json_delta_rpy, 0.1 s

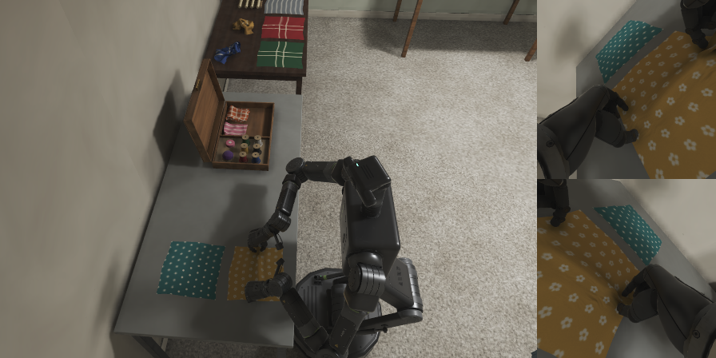R 418 -48 815, 0 0 -100, 98 21 0, 7, tips 14 29 124, 16 58 125, 6 44 74, -10 40 66, -21 39 60. L 406 158 815, 0 0 -100, -99 13 0, 26, tips 15 -18 125, 15 -76 125, 6 -44 74, -10 -40 66, -21 -39 60. Base. Camera 286 742 2336, 6 -62 -78, -100 -7 -2

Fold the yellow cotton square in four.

{"right": {"grip": 0.00, "thumb": {"thumb_x": 0.0, "thumb_y": 1.1, "thumb_z": 0.1}}, "left": {"grip": 0.28}}
